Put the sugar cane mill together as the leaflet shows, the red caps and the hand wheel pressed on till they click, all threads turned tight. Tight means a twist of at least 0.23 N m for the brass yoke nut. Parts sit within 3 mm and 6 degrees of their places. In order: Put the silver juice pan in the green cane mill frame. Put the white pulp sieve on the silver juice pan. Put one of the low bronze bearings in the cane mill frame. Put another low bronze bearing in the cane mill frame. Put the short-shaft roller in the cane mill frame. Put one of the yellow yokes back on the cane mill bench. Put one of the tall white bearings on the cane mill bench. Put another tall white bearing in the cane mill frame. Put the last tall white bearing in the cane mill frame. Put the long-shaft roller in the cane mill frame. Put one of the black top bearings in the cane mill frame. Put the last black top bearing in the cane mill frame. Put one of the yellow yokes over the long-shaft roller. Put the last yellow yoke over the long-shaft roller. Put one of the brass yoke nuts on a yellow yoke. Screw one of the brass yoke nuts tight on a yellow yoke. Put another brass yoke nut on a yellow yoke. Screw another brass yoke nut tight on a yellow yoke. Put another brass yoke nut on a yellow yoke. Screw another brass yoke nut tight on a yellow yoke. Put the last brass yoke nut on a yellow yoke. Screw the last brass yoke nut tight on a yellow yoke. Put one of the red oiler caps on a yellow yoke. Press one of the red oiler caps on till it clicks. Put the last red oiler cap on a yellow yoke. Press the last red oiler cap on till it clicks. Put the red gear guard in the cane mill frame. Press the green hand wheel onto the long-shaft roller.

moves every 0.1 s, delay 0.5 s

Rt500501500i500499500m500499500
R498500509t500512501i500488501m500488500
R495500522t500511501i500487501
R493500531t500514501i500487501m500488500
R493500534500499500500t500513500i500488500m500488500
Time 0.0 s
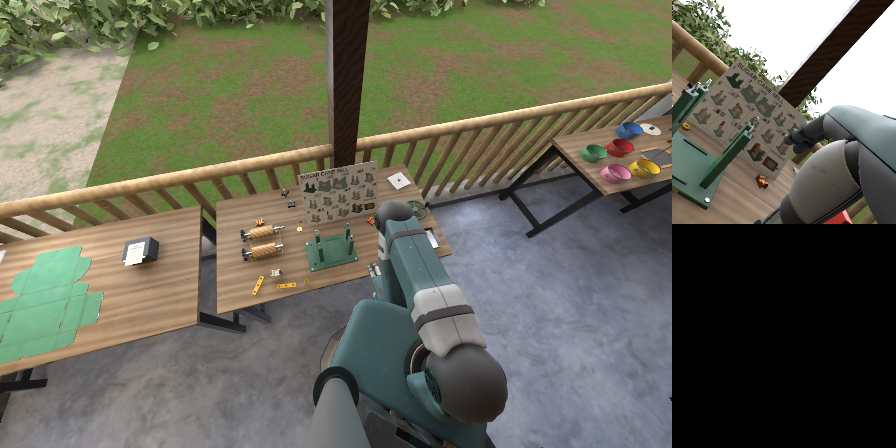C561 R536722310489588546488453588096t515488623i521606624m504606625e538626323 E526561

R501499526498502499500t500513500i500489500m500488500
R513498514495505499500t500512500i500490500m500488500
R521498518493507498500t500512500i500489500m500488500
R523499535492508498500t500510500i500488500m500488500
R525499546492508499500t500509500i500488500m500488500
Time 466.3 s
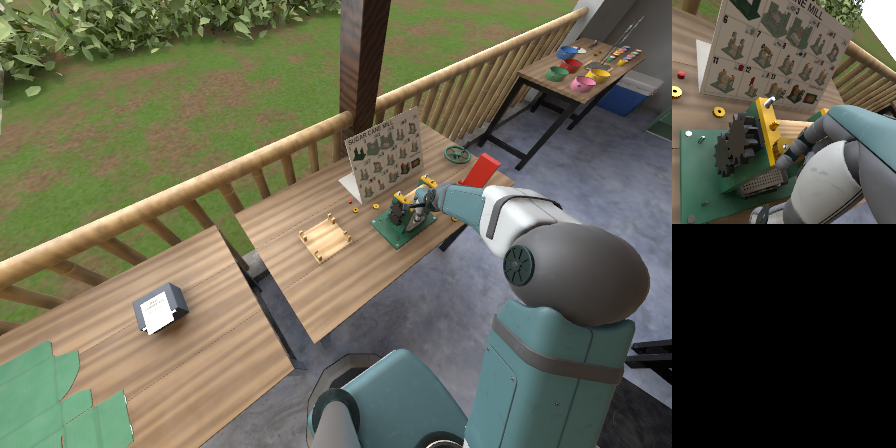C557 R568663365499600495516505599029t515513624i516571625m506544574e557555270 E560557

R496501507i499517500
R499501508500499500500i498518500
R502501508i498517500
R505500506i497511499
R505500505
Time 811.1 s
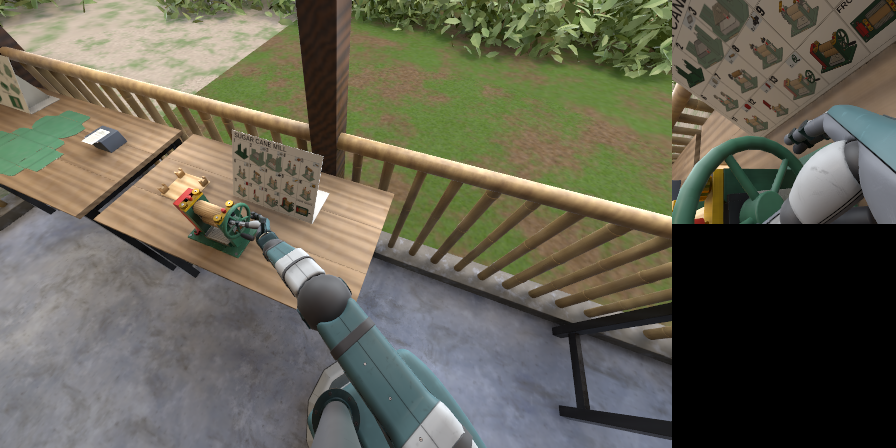C557 R414680370407502536529563572096t515488623i521606624m504606625e495607276 E560557

R531484476500502500500
R531479472
R531477471500501500500
R530478471500501500500
R528479472500501501500
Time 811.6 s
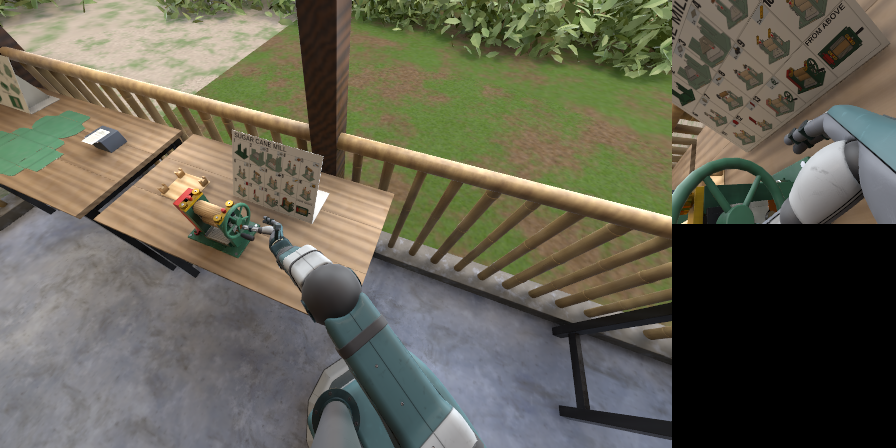C557 R428680364408502540532563571096t515488623i521606624m504606625e499594276 E560557

R524481476500501501500
R517486482
R509491488500500500500
R503496495
hold
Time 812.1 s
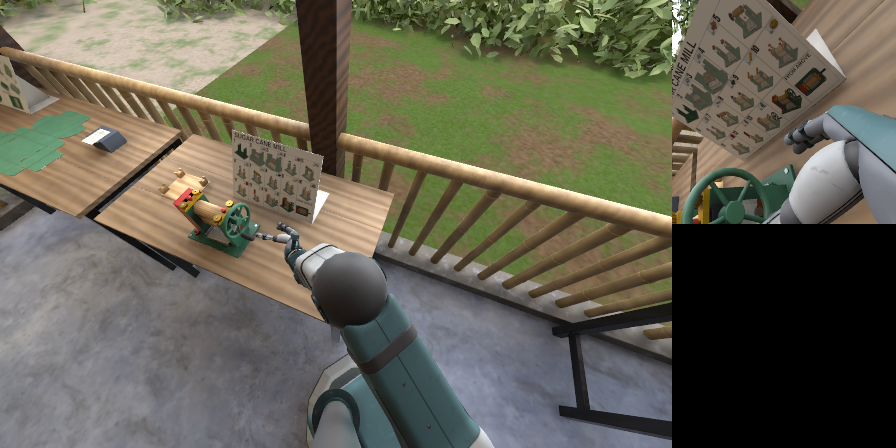C557 R446669350410502543535563570096t515488623i521606624m504606625e505575272 E560557

hold
hold
hold
R500500500
hold
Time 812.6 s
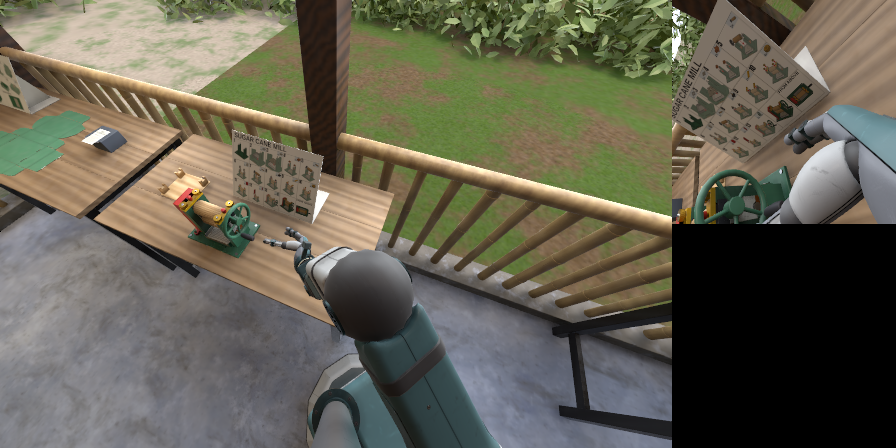C557 R454663342410502544535563569096t515488623i521606624m504606625e509565268 E560557

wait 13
Rm500499500
Ri499500500m500483499
Ri497500500m500456487
Ri495500500m501443463
Rm502458455
Ri497500500m502480467
Rm501495486
Rm500498493
Rm500499494
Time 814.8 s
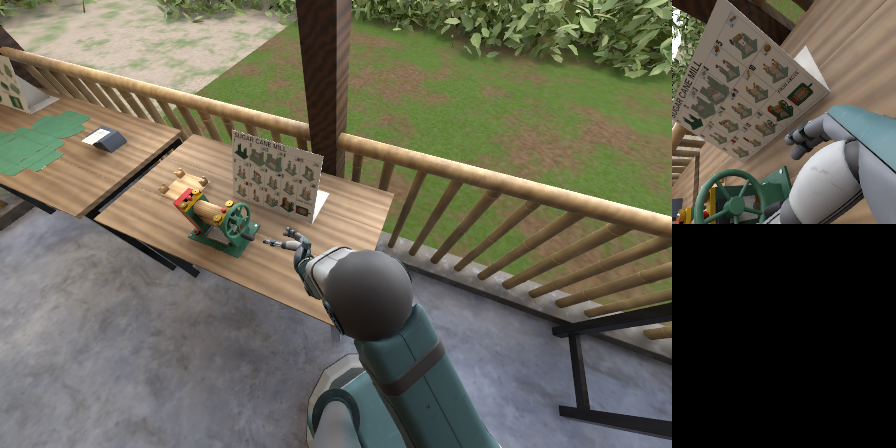C557 R454663342410502544535563569094t515488623i520606624m504587624e509565268 E560557

R500500500501499498500t500510502i500490502
R500499500502498495500t500519503i500487504m500500497
R500498499504496491500t500509501i500494501m500500499
R499498498505494487500t500512502i500488502
R499497498506493485500t500526500i501471500m500500497
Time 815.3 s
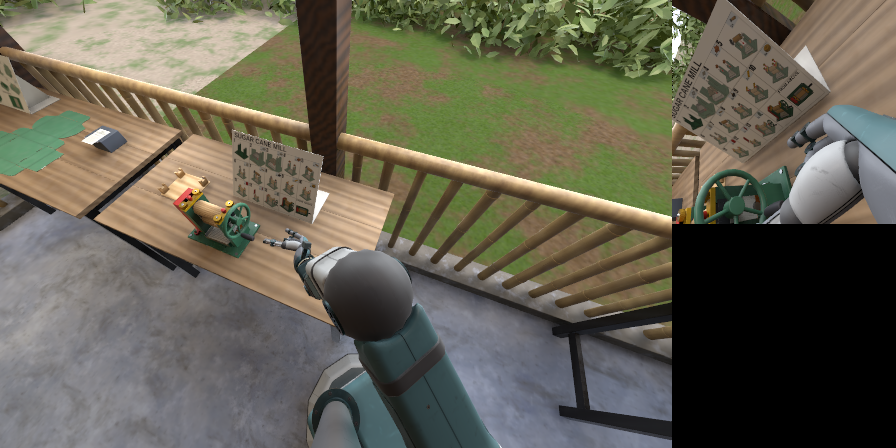C557 R454663342410502544535563569072t515488623i515606624m506544579e509565268 E560557

R499497498506492484500t500504500i500498500m500500501
R498498498506492484500t501515499i501489500m500500499
R498497499506492484500t500494498i500506498m500500502
R498497499506492485500t500485499i500512498
R498497498506491485500t499481499i499516498
